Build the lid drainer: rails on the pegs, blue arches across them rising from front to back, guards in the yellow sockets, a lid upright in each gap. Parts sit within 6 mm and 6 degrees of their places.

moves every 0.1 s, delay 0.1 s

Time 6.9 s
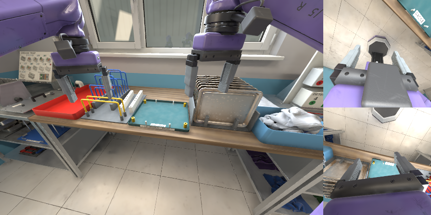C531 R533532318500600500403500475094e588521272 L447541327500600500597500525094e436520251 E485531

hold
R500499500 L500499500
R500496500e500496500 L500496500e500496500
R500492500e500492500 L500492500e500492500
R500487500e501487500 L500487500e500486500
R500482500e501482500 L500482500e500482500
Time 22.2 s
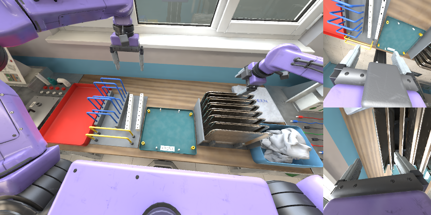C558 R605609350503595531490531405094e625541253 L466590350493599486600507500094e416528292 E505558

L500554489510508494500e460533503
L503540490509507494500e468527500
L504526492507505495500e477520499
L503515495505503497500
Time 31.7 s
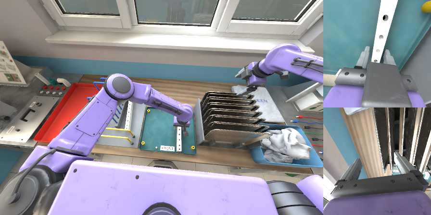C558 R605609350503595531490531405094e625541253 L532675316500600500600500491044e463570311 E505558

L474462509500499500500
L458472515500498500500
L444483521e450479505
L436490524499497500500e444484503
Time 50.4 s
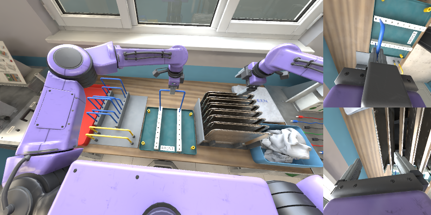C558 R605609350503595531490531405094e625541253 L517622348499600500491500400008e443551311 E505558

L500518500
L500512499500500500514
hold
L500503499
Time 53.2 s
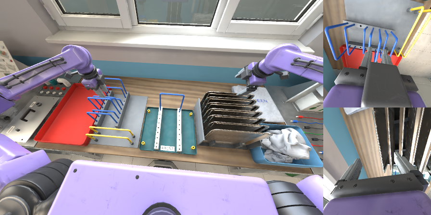C558 R605609349503595531490531405094e625541253 L418618343500600500491500400030e375564270 E505558

L480507499
L490505500
hold
hold
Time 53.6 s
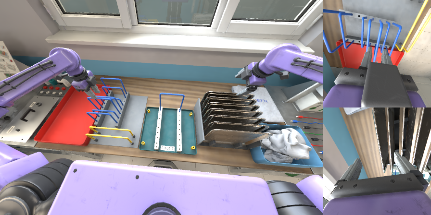C558 R605609349503595531490531405094e625541253 L411620343500600500491500400030e373565267 E505558

hold
L500511500
L500522500
L500530500
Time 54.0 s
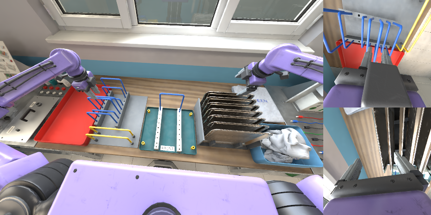C558 R605609350503595531490531405094e625541253 L411623343500600500491500400030e373566267 E505558

L500531500500500500490
L500523500
L501515500500500500500
hold
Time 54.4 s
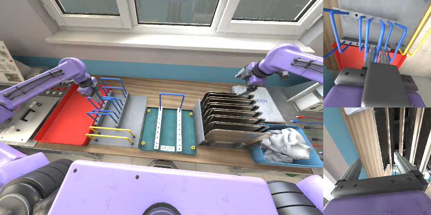C558 R605609349503595531490531405094e625541253 L411631343500600500491500400020e373567268 E505558

hold
hold
L500500500500500500480
hold
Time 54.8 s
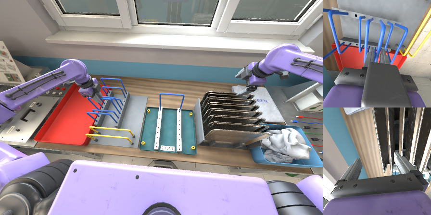C558 R605609349503595531490531405094e625541253 L411632343500600500491500400008e373567268 E505558

hold
hold
L500498499
L500488499
L500475500
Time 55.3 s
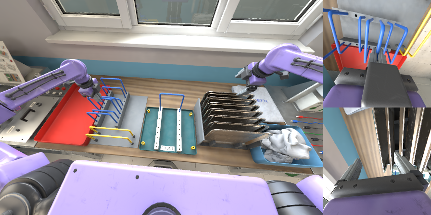C558 R605609349503595531490531405094e625541253 L411631343500600500491500400008e373567268 E505558

L500460500
L501451500
L506452499
L515460499
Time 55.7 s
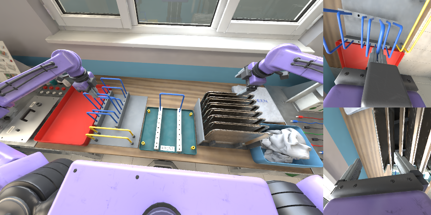C558 R605609349503595531490531405094e625541253 L411618343500600500491500400008e374564267 E505558

L531474499
L547486499e512486521
L561495498
L570499498
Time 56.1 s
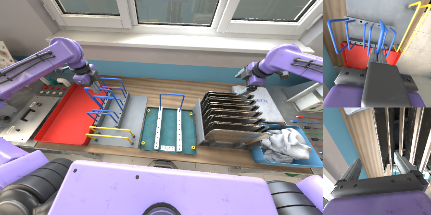C558 R605609349503595531490531405094e625541253 L424611342500600500491500400008e377559273 E505558

L574499497
L575500497
L575500497e535480538
L576500497
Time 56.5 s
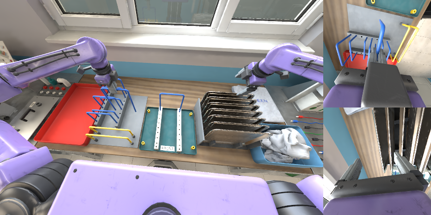C558 R605609349503595531490531405094e625541253 L447611342499600500491500400008e386552284 E505558

L576500497
L576500497
L576500497e551485533
L576499497e555488531
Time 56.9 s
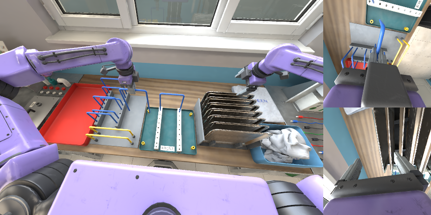C558 R605609349503595531490531405094e625541253 L471611341499600500491500400008e401546296 E505558

L576499497e558492529
L576500498e561493525
L576500498e564494521
L574500497e564497517
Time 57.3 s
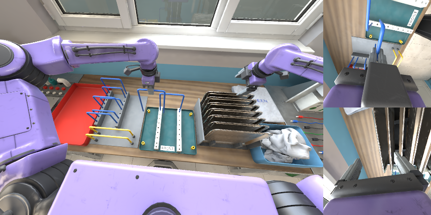C558 R605609349503595531490531405094e625541253 L495611340499600500491500400008e420543304 E505558

L567500497e558501513
L556503498
L538510499
L522517500
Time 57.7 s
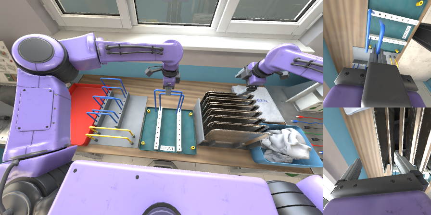C558 R605609349503595531490531405094e624541253 L513612339499600500491500400008e437544308 E505558

L509519501
L503516501
L500511500
L500508500
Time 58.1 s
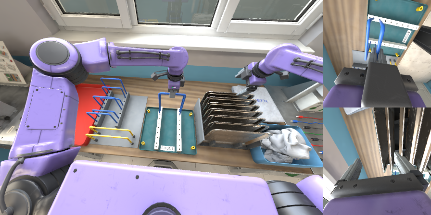C558 R605609349503595531490531405094e625541253 L516618339500600500491500400008e440546309 E505558

L500506500
L500505500
hold
hold
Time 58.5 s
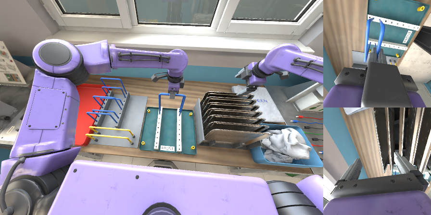C558 R605609349503595531490531405094e625541253 L516620339500600500491500400008e440547309 E505558

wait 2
L500501500
L500503500
L500505501
L500507501
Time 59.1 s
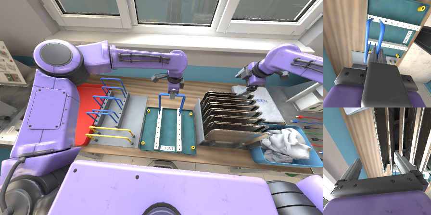C558 R605609349503595531490531405094e625541253 L516621339500600500491500400008e440547309 E505558

L500508500
L500509500
L500507499
hold
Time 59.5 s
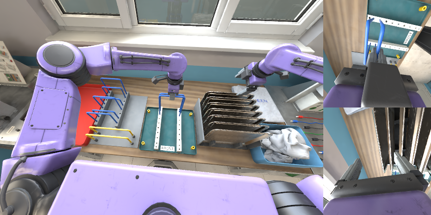C558 R605609349503595531490531405094e625541253 L516623339500600500491500400008e440548310 E505558

hold
hold
hold
L500508500
L500516500e500511504
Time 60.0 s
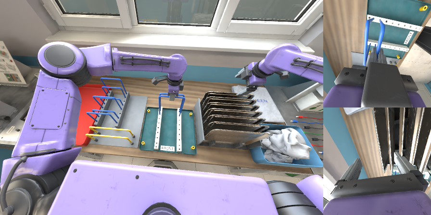C558 R605609349503595531490531405094e625541253 L516624339500600500491500400008e440548310 E505558

L500522500
L500523500
L500518500
L499513500500500500514
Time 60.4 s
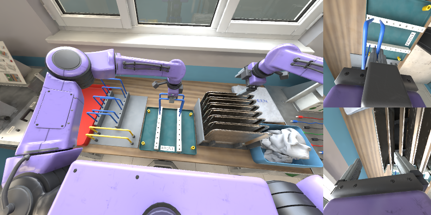C558 R605609349503595531490531405094e625541253 L516632339500600500491500400008e441553311 E505558

hold
hold
hold
L500498500
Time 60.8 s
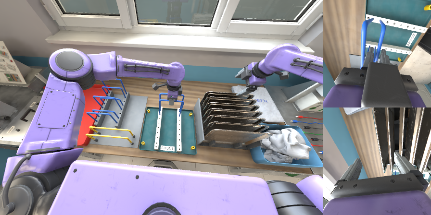C558 R605609350503595531490531405094e625541253 L516633339500600500491500400022e441553312 E505558

L500488500
L500475500
L496462501e492483494
L489456505500500500508e487482493
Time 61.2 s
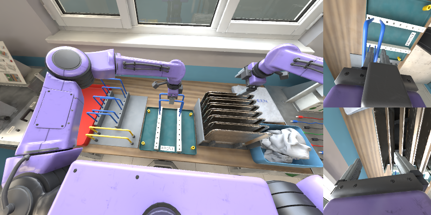C558 R605609349503595531490531405094e625541253 L516627339500600500491500400022e440550311 E505558

L474463511e477486493
L460474519e467493494
L446486525
L438494529
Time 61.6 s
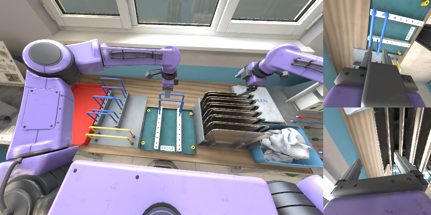C558 R605609350503595531490531405094e625541253 L506617344500600500491500400030e431547309 E505558

L433498531
L432499532e457509491
L432500532e459511490
L432501531e463512490
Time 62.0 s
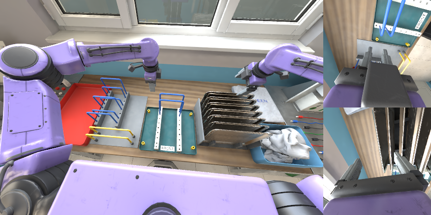C558 R605609350503595531490531405094e625541253 L485616354501600500491500400030e417549306 E505558

L432501532e467511489
L432501532e472511490
L432500532e475511490
L432500531e479511492
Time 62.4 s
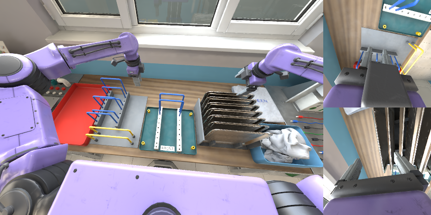C558 R605609349503595531490531405094e625541253 L463617365501600500491500400030e407553303 E505558

L432499531e482511493
L432500532e487511495
L432500532e491511497
L432500532e496511500
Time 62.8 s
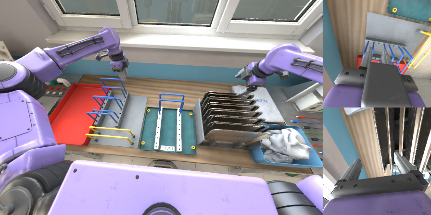C558 R605609349503595531490531405094e625541253 L442617375501600500491500400030e402556301 E505558

L435500530e500511503
L439501528e505511506
L449506523e507512507
L461513519
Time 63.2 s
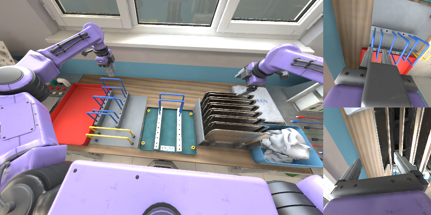C558 R605609349503595531490531405094e625541253 L422617384501600499491499400030e403560302 E505558

L475520513
L486523508
L493518504
hold
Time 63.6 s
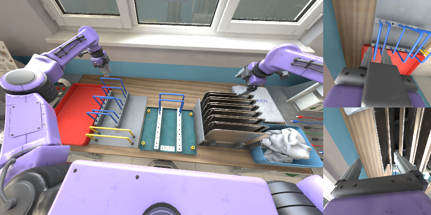C558 R605609349503595531490531405094e625541253 L415623387500600499491499400030e405564304 E505558

hold
hold
hold
L501511499
L500522499
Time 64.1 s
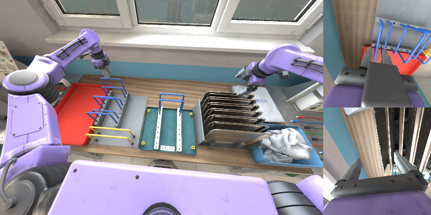C558 R605609349503595531490531405094e625541253 L415624388500600500491500400030e405564304 E505558

L500531499
L499532499500500500490
L500524500
L500515500
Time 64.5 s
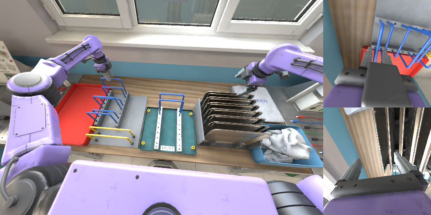C558 R605609349503595531490531405094e625541253 L415633387500600500491500400020e405568305 E505558

hold
hold
hold
L500500500500500500480
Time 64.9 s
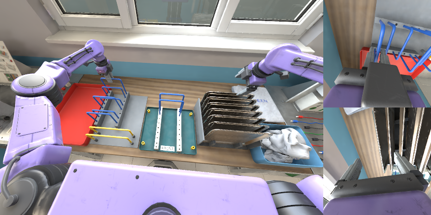C558 R605609349503595531490531405094e625541253 L415636387500600500491500400020e405568305 E505558

hold
hold
hold
L500498499
L500488499
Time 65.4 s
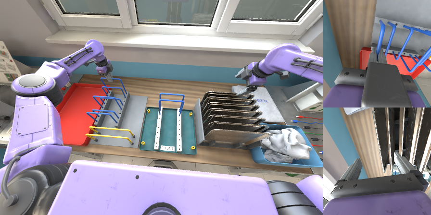C558 R605609349503595531490531405094e625541253 L415636387500600500491500400008e405568305 E505558

L500475499
L500460500e498486496
L501451500e500484497
L506452499
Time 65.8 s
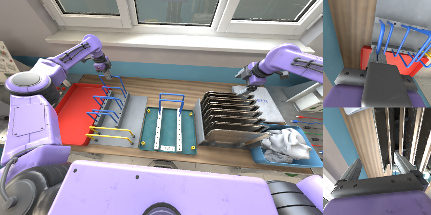C558 R605609349503595531490531405094e625541253 L415626387500600500491500400008e405565304 E505558

L513460498
L529474497
L545486496
L560495495
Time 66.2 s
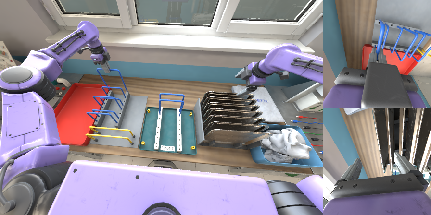C558 R605609349503595531490531405094e625541253 L422616387500600500491500400008e406560304 E505558

L568498493e517493507
L571499487e515493506
L569499479e510492503
L561499466
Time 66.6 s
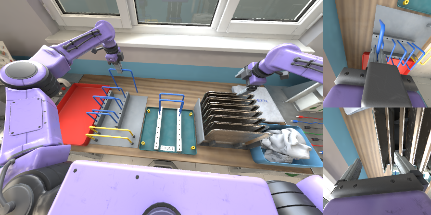C558 R605609349503595531490531405094e625541253 L444615383500600500491500400008e411557306 E505558

L552499453
L545500443
L540500437e481486485
L539500435e484488486
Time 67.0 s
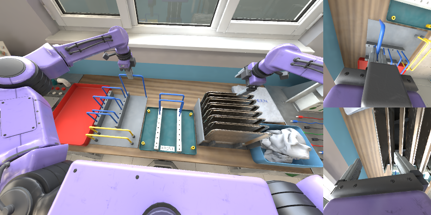C558 R605609349503595531490531405094e625541253 L460615368500600501491501400008e407552302 E505558

L538500435e488489488
L538500436e493488491
L539500437e499486494
L544499442e509485499
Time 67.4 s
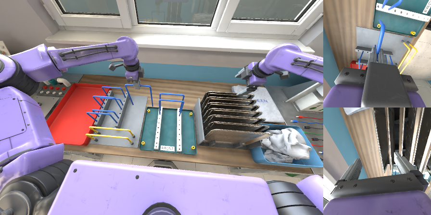C558 R605609349503595531490531405094e625541253 L472615347500600501491501400008e404548299 E505558

L550500449e522486506
L559500462e537487513
L567500475e549489518
L571500485e558491519
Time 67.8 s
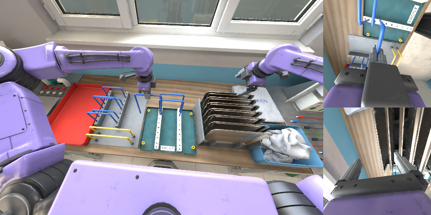C558 R605609350503595531490531405094e625541253 L489615334500600500491500400008e414544302 E505558

L571500491e561495517
L564501493e556499513
L553503495
L536511497
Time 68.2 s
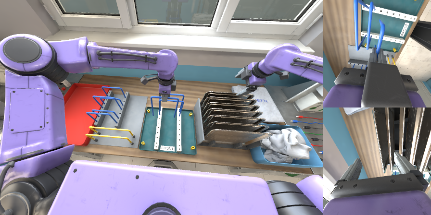C558 R605609349503595531490531405094e625541253 L510616331499600500491500400008e432543307 E505558

L520518498
L508519500
L502515500
L500511500
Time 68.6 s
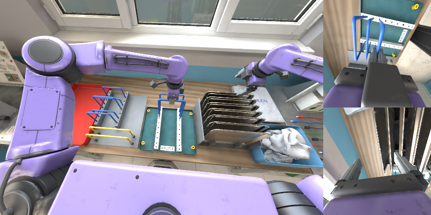C558 R605609349503595531490531405094e625541253 L515621331500600500491500400008e437545308 E505558

L500508500
L500506500
L500504500
hold
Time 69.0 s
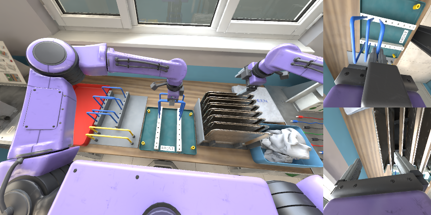C558 R605609349503595531490531405094e625541253 L515623331500600500491500400008e437546309 E505558

hold
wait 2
L500502500
L500504500
L500506500
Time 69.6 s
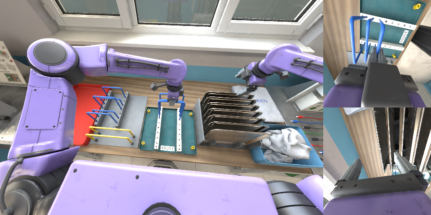C558 R605609349503595531490531405094e625541253 L515624331500600500491500400008e437546309 E505558

L500507500e498506502
L500508500
L500509500
hold
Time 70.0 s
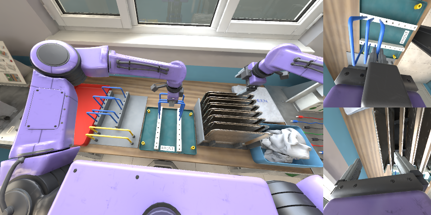C558 R605609349503595531490531405094e625541253 L515626331500600500491500400008e438548310 E505558

hold
hold
hold
L499508500
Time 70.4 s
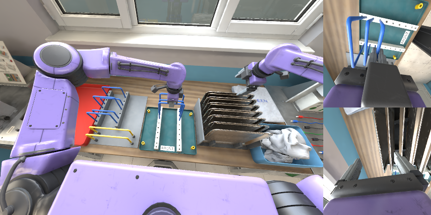C558 R605609349503595531490531405094e625541253 L515628331500600500491500400008e438548310 E505558

L499517500
L500523500
L500523500
L500518500
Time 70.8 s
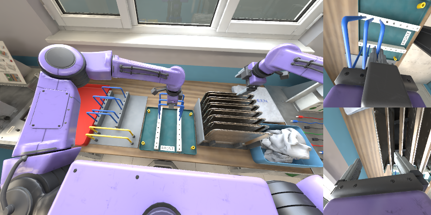C558 R605609349503595531490531405094e625541253 L515634331500600500491500400008e439551311 E505558

L500512500500500500514
L500507499
hold
hold
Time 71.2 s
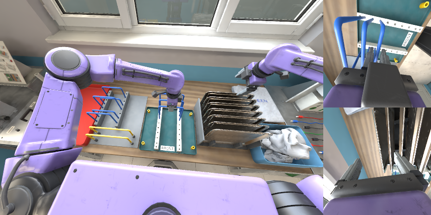C558 R605609350503595531490531405094e625541253 L515637331500600500491500400022e439552311 E505558

L499498500
L498487500e495497499
L496475501
L485466501
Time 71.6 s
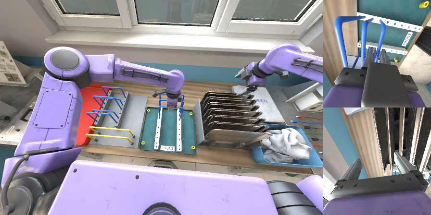C558 R605609349503595531490531405094e625541253 L515634331500600500491500400022e438551311 E505558

L471463502
L453467503e453484487
L439474505e442490484
L430481506e436496480
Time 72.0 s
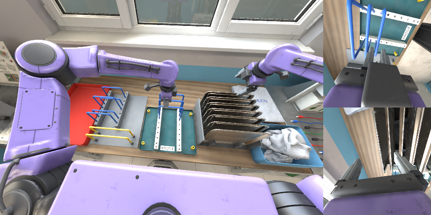C558 R605609350503595531490531405094e625541253 L503623332500600500491500400022e425546307 E505558

L425485507500500500508e436499475
L424488509e438503472
L425490510e442507470
L425493513e446511469
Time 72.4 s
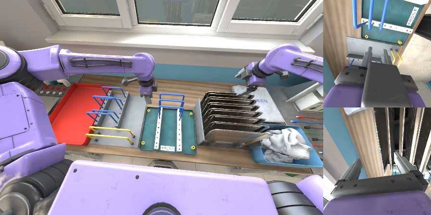C558 R605609349503595531490531405094e625541253 L480619335501600500491500400030e405546299 E505558

L425495515e451515468
L424498517e456517468
L424500518e461519469
L425500519e466519470
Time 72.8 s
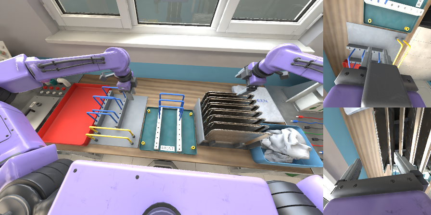C558 R605609349503595531490531405094e625541253 L456617340501600500491500400030e390551289 E505558

L425501519e470519471
L425501519e475518473
L425501519e479517476
L429503518
